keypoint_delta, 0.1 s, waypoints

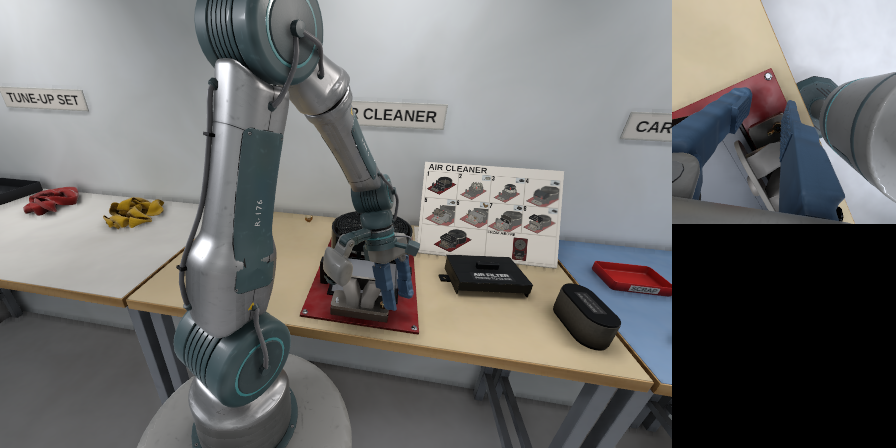R 134 467 543, 21 94 -26, -78 0 -63, 40. Base. Camera 536, 1 45 89, 100 -2 0

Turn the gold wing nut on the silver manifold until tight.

R482499514501500501501500501 B500500500
